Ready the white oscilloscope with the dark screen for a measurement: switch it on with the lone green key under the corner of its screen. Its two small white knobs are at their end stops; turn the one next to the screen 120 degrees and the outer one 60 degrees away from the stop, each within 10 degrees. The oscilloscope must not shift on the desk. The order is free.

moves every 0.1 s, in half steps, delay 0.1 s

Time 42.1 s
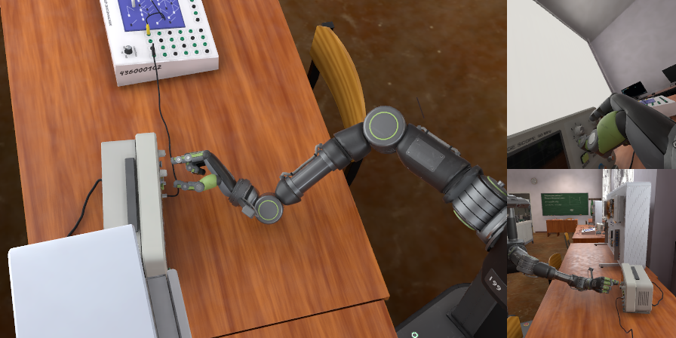C557 R474862479402512487483450585022t516524614i518575613m506550571r488546564l474544558e585839494

hold
hold
R496498500t500502500i500498500
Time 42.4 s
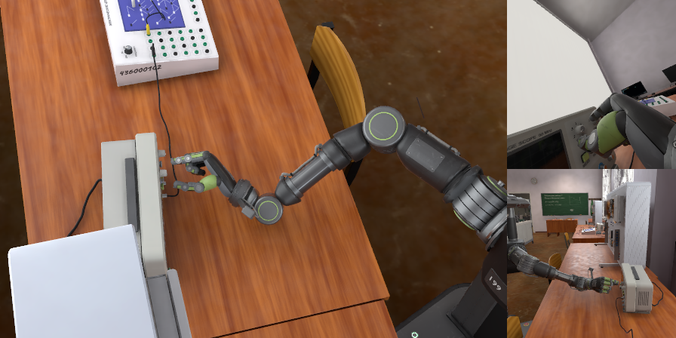C557 R474862479402512487483450585022t516524614i518575613m506550571r488546564l474544558e585839494

R487496499
R477496497t501510497i501491499m500500499r500500499
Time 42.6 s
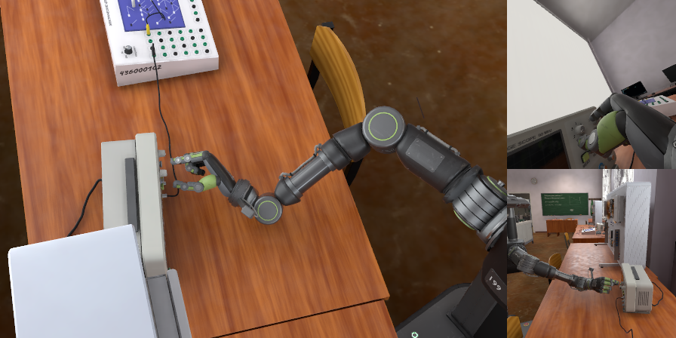C557 R474862479402512487483450585021t516525614i518574613m506550571r488546564l474544558e585838494

R473498493t500503500i500498500m500499500r500501500
R477498493t500507498i500495499m500500499
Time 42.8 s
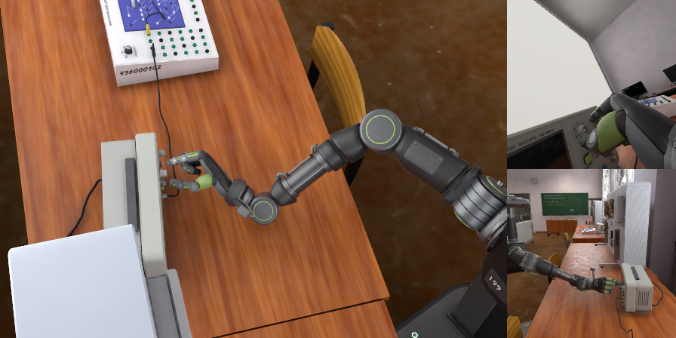C557 R471862479402512487483450585014t517530613i518569613m506550570r488546563l474544558e583836491

R486498497t501515495i502486497m500500498r500500498l500500498
R496498498t500499500i500501500m500500501r500499500l500500501
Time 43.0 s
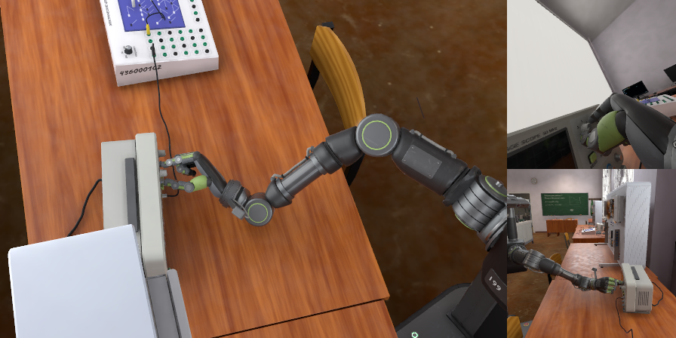C557 R469862478402512486482450585010t517533612i519567613m506550570r488547563l474544558e580835487

R500498500t499494502i499506501m500500501r500500501l500500501
Rt499493503i499508501
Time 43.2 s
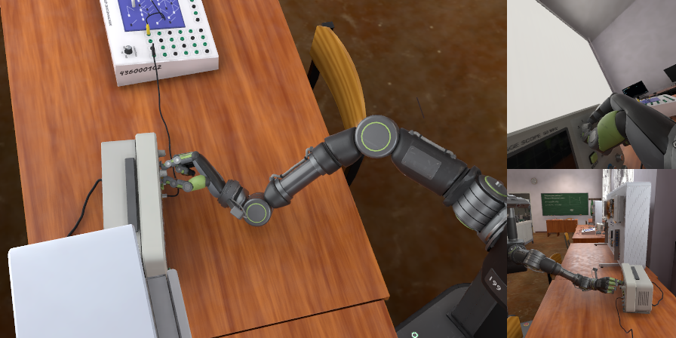C557 R468862478402512487482450585007t517534612i519566613m506550570r488546563l474544558e580834486

Ri500503500
Rt500499500
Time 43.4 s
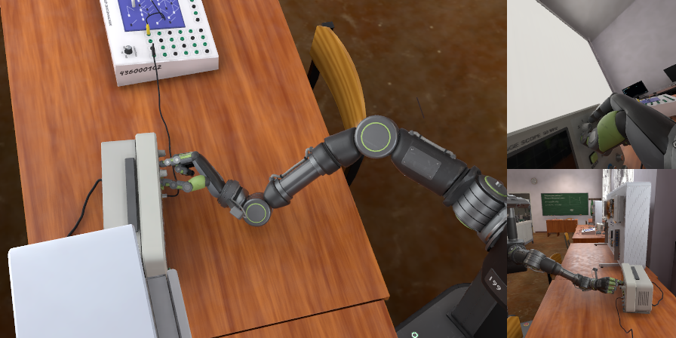C557 R468862478402512487483450585015t516530613i518571613m506550571r488547564l474544558e580834486

hold
R503496499
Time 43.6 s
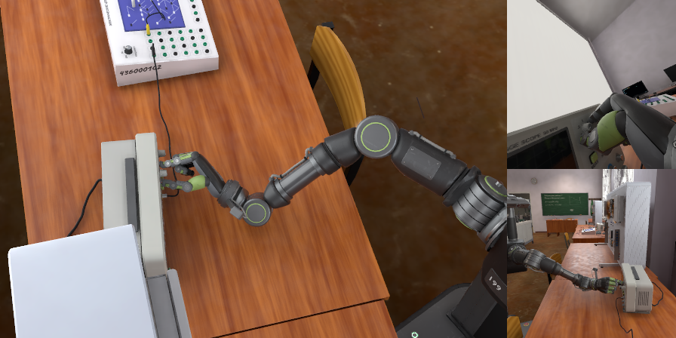C557 R468862478402512487482450585013t516529614i519568613m506550571r488547564l474544558e579834486

R502496501
hold
Ri499503500
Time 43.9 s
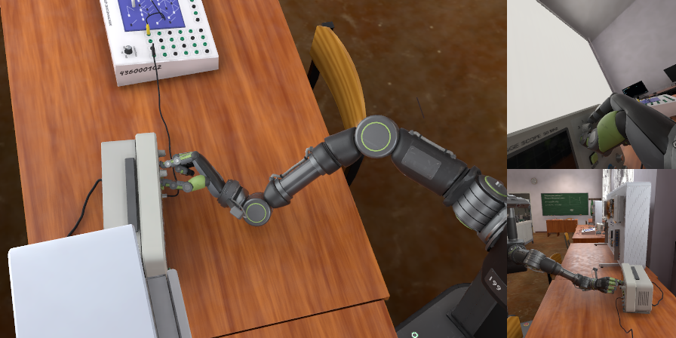C557 R468862478402512487482450585013t516530613i519567613m506550571r488547564l474544558e580834486

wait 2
Rt500504500i501494499
R503498499
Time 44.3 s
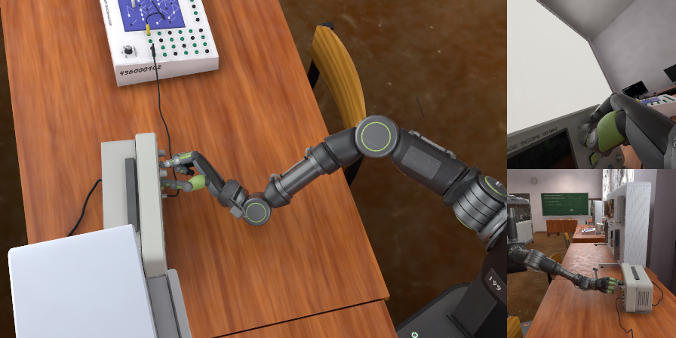C557 R468862478402512487482450585013t516530613i519567613m506550571r488547564l474544558e580834486

Rt500504500i501494499
R503498497t500504500i500501500
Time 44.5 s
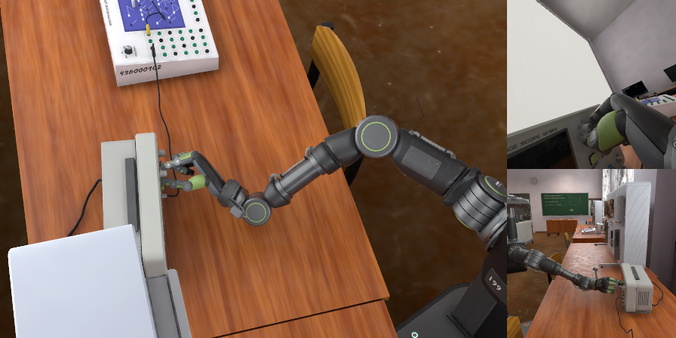C557 R468861478402512487483450585008t516532613i519562612m506550571r488547564l474544558e580834486

Rt500504500i500501500
Rt500501500i500498500
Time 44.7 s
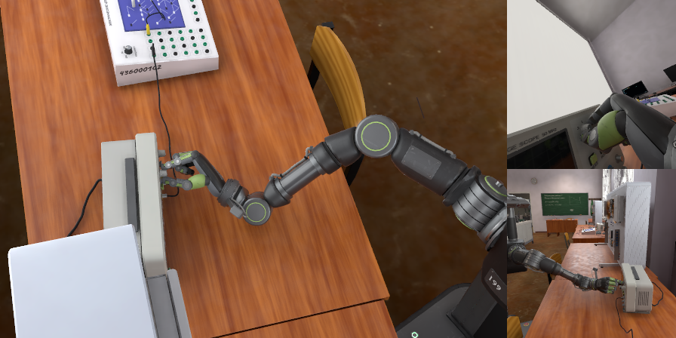C557 R468861478402512487483450585006t516534613i519562612m506550571r488547564l474544558e580834487

Rt502510497i502487497m500500499r500500499l500500499
Rt503520492i504478492m500500497r500500498l500500498
Rt504526488i505472488l501500498
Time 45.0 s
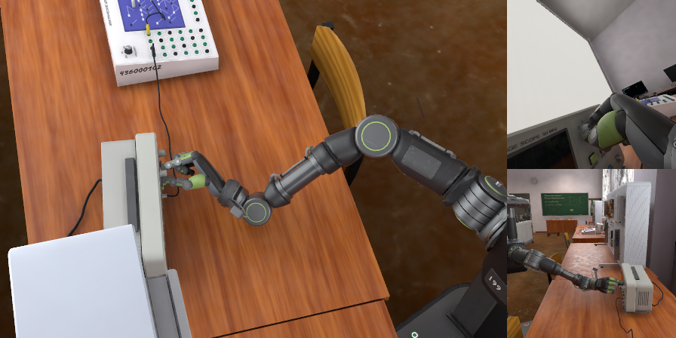C557 R468862478402512487483450585004t516536613i520561612m506550570r488547563l474544558e580834487

Ri505474488m500500497r500500498l501500498
R503500497490498502500t505527487i505473487m500500497r500500498l501500498
R503500497473496508500i505473488r500500498l500500498
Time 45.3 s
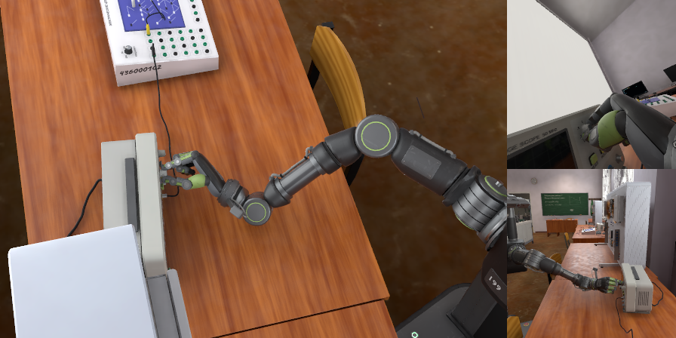C557 R468861478402512487483450585003t515536613i520560612m506550567r488547562l475544556e580834487

R503502497453494509500m500500497r500500498l500500498
R503502499441496506500
